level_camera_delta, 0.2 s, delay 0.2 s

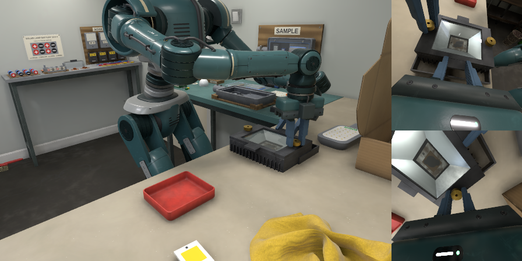R 259 309 674, 0 100 -1, 98 0 19, 24. L 270 324 790, -62 57 -53, -65 0 76, 39. Base. Camera 375, -1 37 93, 100 3 0

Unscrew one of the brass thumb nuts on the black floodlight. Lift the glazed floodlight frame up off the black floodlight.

R500501501500388502478 L500500500500500500461
